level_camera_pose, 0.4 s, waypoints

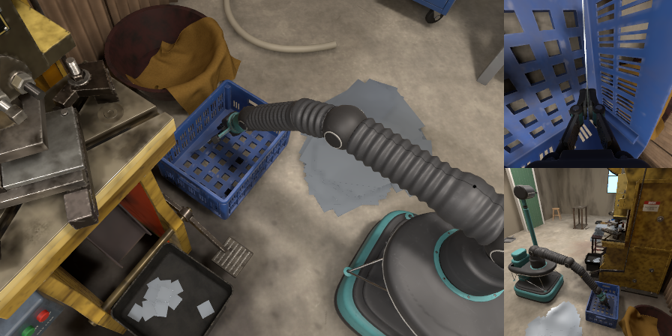R -55 1235 808, -41 83 38, -61 -56 56, 0. Camera 1332, 4 89 46, 100 -4 0
R486809452459583538439444556000

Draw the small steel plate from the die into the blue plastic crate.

R486811452459583538439444556020
